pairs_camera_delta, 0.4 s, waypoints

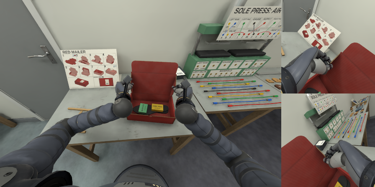R 193 -33 524, -32 -33 89, 94 -26 24, 1, tips 18 39 124, 20 56 126, 5 55 125, -13 52 121, -28 51 110. L -57 -53 541, 48 -27 83, 85 39 -36, 1, tips 18 -40 124, 20 -57 126, 4 -55 124, -12 -52 121, -27 -51 109. Base. Head 6 46. Camera 544, 0 -70 -72

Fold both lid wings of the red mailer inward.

R: position x=-5 y=+2 z=+3 rotation rx=-0.4 ry=-2.7 rz=-2.5 grip=-1 thumb thumb_x=+0 thumb_y=+2 thumb_z=-1 index index_x=+0 index_y=-1 index_z=-1 middle middle_x=+0 middle_y=+0 middle_z=+0 ring ring_x=+0 ring_y=+1 ring_z=+0 little little_x=+0 little_y=+1 little_z=+0 | L: position x=+6 y=+3 z=+1 rotation rx=-0.6 ry=+2.7 rz=+2.8 grip=-1 thumb thumb_x=+0 thumb_y=-2 thumb_z=-1 index index_x=+0 index_y=+1 index_z=-1 middle middle_x=+0 middle_y=+0 middle_z=+0 ring ring_x=+0 ring_y=-1 ring_z=+0 little little_x=+0 little_y=-1 little_z=+0 | base forward=+0 left=+0 turn_left=+0.0
